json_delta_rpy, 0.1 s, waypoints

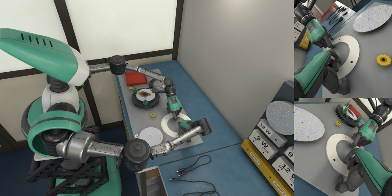R 639 -166 808, 1 0 -100, -8 100 0, 29, tips 16 16 107, 16 78 107, 6 43 73, -10 41 62, -22 40 56. L 626 -11 805, 0 1 -100, -8 100 1, 30, tips 16 -16 107, 16 -81 107, 6 -43 72, -10 -41 63, -21 -39 57. Base. Camera 296 -664 1605, 19 72 -67, 96 -27 -1

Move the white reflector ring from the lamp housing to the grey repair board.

{"right": {"position": {"x": -0.4, "y": -1.3, "z": 14.5}, "rotation": {"roll": 0.2, "pitch": 0.0, "yaw": 0.2}, "grip": 0.31, "thumb": {"thumb_x": -0.4, "thumb_y": -0.3, "thumb_z": 0.7}, "index": {"index_x": -0.2, "index_y": 0.7, "index_z": 0.9}, "middle": {"middle_x": 0.0, "middle_y": -0.2, "middle_z": 1.3}, "ring": {"ring_x": 0.0, "ring_y": 0.0, "ring_z": 1.2}, "little": {"little_x": 0.0, "little_y": 0.7, "little_z": 1.0}}, "left": {"position": {"x": -0.2, "y": 1.9, "z": 14.5}, "rotation": {"roll": -0.4, "pitch": 0.0, "yaw": 0.2}, "thumb": {"thumb_x": -0.1, "thumb_y": 0.2, "thumb_z": -0.1}, "index": {"index_x": 0.0, "index_y": 3.0, "index_z": 0.0}, "middle": {"middle_x": 0.0, "middle_y": -0.3, "middle_z": 2.0}, "ring": {"ring_x": 0.0, "ring_y": 0.3, "ring_z": 2.1}, "little": {"little_x": 0.4, "little_y": -0.3, "little_z": 0.6}}, "base": {"forward": 0.1, "left": 0.4, "turn_left": 0.0}}
